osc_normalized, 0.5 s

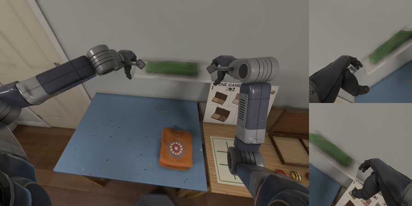R 593 -248 1270, 34 -1 -94, 94 -2 34, 65, tips 15 7 125, 23 88 125, 6 88 125, -10 40 66, -22 39 60. L 619 127 1269, 34 -4 -94, -93 12 -34, 62, tips 15 -9 125, 24 -86 126, 7 -86 126, -10 -41 66, -21 -39 59. Base. Camera 112 3 1640, 64 2 -77, 4 -100 0

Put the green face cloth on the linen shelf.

[-0.187, 0.008, -0.019, 0.000, 0.000, 0.000, -1.00, 0.000, -0.048, -0.005, 0.000, 0.054, -0.004, 0.000, 0.059, 0.004, 0.000, 0.000, 0.000, 0.000, 0.000, 0.000, -0.189, 0.030, -0.014, 0.000, 0.000, 0.000, -1.00, 0.000, 0.066, -0.010, 0.001, -0.066, -0.009, 0.000, -0.071, -0.005, 0.000, 0.000, 0.000, 0.000, 0.000, 0.000, 0.000, 0.000, 0.000]
